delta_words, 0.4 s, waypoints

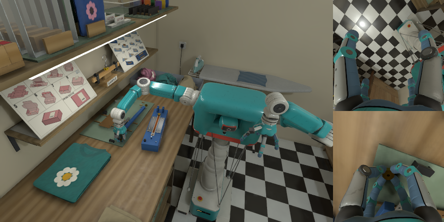R -271 932 954, -1 100 0, -72 -1 70, 16, tips 0 -15 123, 14 0 123, 0 14 122, -15 0 123. L 438 609 624, 0 100 -1, -95 0 32, 126, tips 0 73 123, 73 0 123, 0 -73 123, -73 0 123. Base. Camera 1773, 2 58 81, 100 -4 0

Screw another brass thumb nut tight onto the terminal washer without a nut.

R right 1 up 17 close 15t500511494i482500490m500485492r518500490 L right 0 B500500500
